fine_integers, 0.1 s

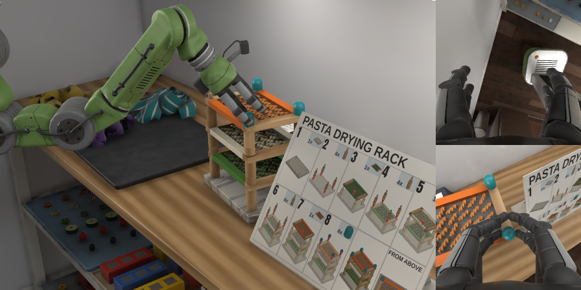R 406 -672 261, 41 -46 -79, -74 -67 1, 0, tips 18 -6 146, 18 7 146, -18 19 146, -18 -19 147. L 246 436 68, 0 0 -100, 0 -100 0, 126, tips 18 74 147, 18 -74 147, -18 -74 147, -18 74 147. Base. Camera -744 -1438 803, 73 55 -41, 58 -81 -5
40563,-67218,26124,25019,-11113,8618,0,1847,-636,14568,1842,707,14569,-1842,1882,14632,-1842,-1856,14652,24634,43591,6849,-31414,3,35,12610,1842,7401,14657,1842,-7408,14653,-1842,-7409,14653,-1842,7409,14653,0,0,0

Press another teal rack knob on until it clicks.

40570,-67144,25714,24918,-11372,8638,2750,1846,-2536,14668,1842,2507,14669,-1842,2682,14632,-1842,-2756,14652,24630,43612,6838,-31424,2,17,12610,1842,7402,14656,1842,-7410,14652,-1842,-7410,14652,-1842,7410,14652,-17,-11,1
